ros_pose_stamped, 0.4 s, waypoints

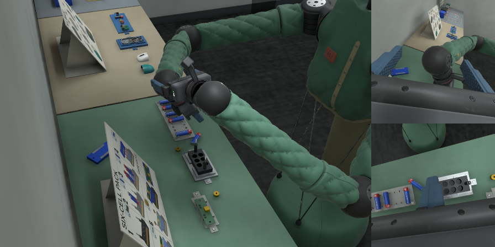R 752 -18 971, -56 8 -82, 15 99 0, 0. L 886 44 1215, 7 -96 -25, -100 -8 1, 110. Base. Camera 1331 958 1886, -36 -68 -64, -89 46 2
right_pose: {position: {x: 0.7517, y: -0.0184, z: 0.9706}, orientation: {x: -0.071, y: -0.952, z: -0.020, w: 0.297}}
right_gripper: {position: 0.0000}
left_pose: {position: {x: 0.8859, y: 0.0441, z: 1.2148}, orientation: {x: 0.582, y: -0.536, z: 0.446, w: 0.418}}
left_gripper: {position: 0.1100}
base: {forward: 0.0000, left: 0.0000, turn_left: 0.000}

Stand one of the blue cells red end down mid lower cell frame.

right_pose: {position: {x: 0.7494, y: -0.0273, z: 0.9678}, orientation: {x: -0.242, y: -0.930, z: 0.045, w: 0.272}}
right_gripper: {position: 0.0240}
left_pose: {position: {x: 0.8860, y: 0.0443, z: 1.2148}, orientation: {x: 0.582, y: -0.536, z: 0.446, w: 0.418}}
base: {forward: -0.0001, left: -0.0001, turn_left: 0.000}
